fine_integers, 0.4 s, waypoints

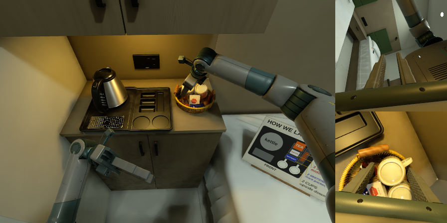R 783 -133 942, 47 11 -88, 72 -62 31, 83. L 311 52 997, -44 -89 11, -9 17 98, 28. Base. Head -2 47. Camera 135 -3 1467, 68 -2 -73, -4 -100 0
78260,-13327,94199,26315,13066,7254,8305,31051,5184,99707,13935,-4471,-2436,2767,0,0,0,-362,8218

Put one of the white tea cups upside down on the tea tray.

78247,-13325,94161,26307,13063,7266,6306,31036,5185,99709,13930,-4472,-2436,2767,-25,-23,-7,-372,8217
